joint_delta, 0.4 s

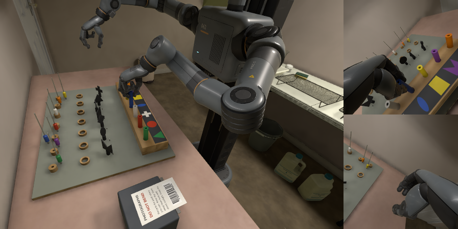R joints 27 96 -21 102 -98 59 -153, 558 -368 1021, 0 1 -100, 99 -10 0, 34, tips 16 21 123, 26 72 124, 6 73 125, -13 40 67. L joints 58 51 -71 134 31 -81 79, 471 -6 936, 3 -2 -100, -96 28 -4, 7, tips 16 -34 124, 24 -57 126, 6 -57 124, -14 -43 56. Torso joints 625. Base. Camera 621 606 1315, -40 -69 -60, -90 43 10

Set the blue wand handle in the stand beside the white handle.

R500500500500500500500501t500500500i500500500m500500500r500500500 L490497490495482508502493t505471488i498519492m500514493r500500500 B500500500
